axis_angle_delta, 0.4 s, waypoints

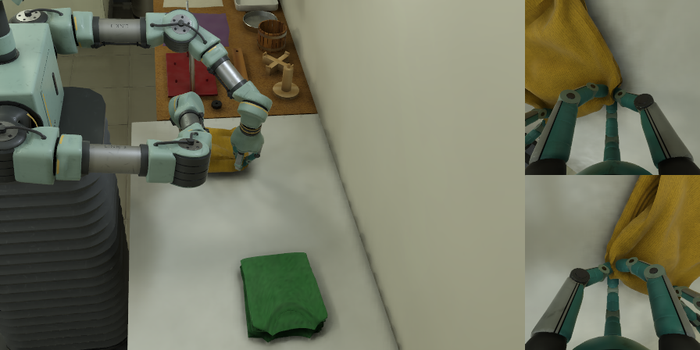R 438 97 834, 9 14 -99, 100 0 9, 6, tips 0 -5 147, 13 6 145, -11 7 147. L 576 94 833, -8 14 -99, 100 1 -8, 6, tips 0 4 147, 13 -7 145, -11 -8 147. Base. Camera 387 -1095 1995, 15 69 -71, 99 -14 6

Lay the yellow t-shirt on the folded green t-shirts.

right position: 0.3 1.7 16.0; rotation: -0.97 -0.24 -0.04 8.8; gripper: 0.4; thumb: 0.0 1.7 -1.0; index: -1.7 -0.8 -1.0; middle: 2.3 -1.5 -1.6
left position: 0.4 2.0 16.0; rotation: -0.93 -0.37 -0.01 10.8; gripper: 0.3; thumb: 0.0 -1.7 -1.1; index: -1.7 0.9 -1.0; middle: 2.2 1.4 -1.4
base: 0.0 0.0 0.0
